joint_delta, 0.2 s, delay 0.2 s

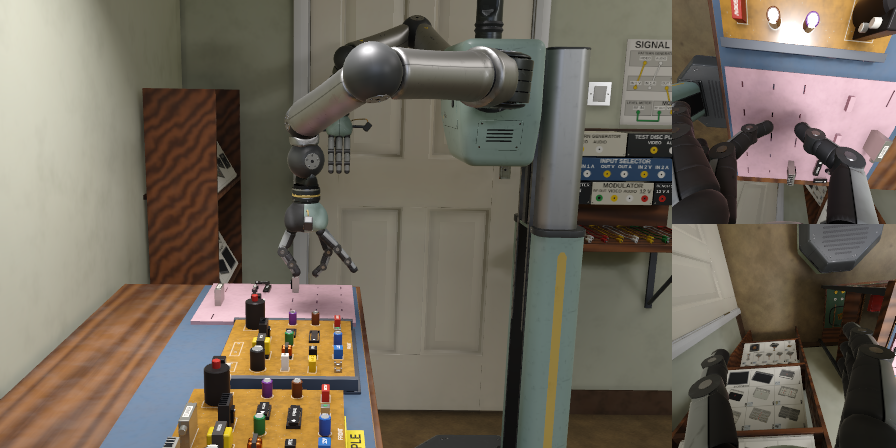R joints -18 119 14 128 -68 18 49, 391 -396 1022, 0 0 -100, 0 100 0, 126, tips 0 -75 145, 23 74 147, 0 74 147, -23 74 147. L joints 94 44 -111 112 -72 -4 -22, 462 218 866, -1 0 -100, 100 1 -1, 24, tips 0 21 144, 23 -100 131, 0 -20 146, -23 -96 135. Torso joints 749. Base. Camera 410 1599 1237, -1 -98 -19, -100 0 1

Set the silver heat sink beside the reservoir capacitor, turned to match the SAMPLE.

R507500500501496505499500 L485301527399496527603501t500500500i500497498m500500500r500494494 T497 B500500500
